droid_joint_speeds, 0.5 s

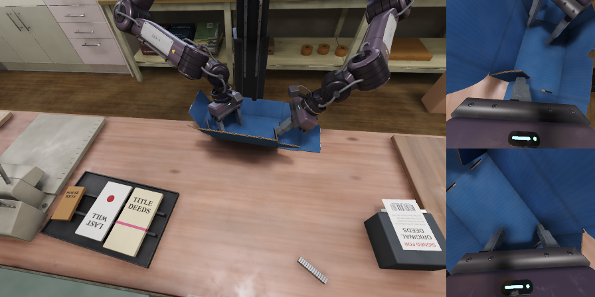R joints 18 42 -53 105 -54 -46 70, 386 -117 817, 22 19 -96, 66 -76 0, 70. L joints 31 29 -46 81 -70 -17 17, 448 41 854, -4 -55 -83, -100 8 0, 0. Torso joints 831. Base. Camera 908 -124 1390, -60 -4 -80, 3 100 -7

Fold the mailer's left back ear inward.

[0.00, 0.00, 0.00, 0.00, 0.00, 0.00, 0.00, 0.37, 0.00, -0.05, -0.02, -0.02, 0.04, -0.04, 0.03, 1.00, 0.000, 0.000, 0.000, 0.000]
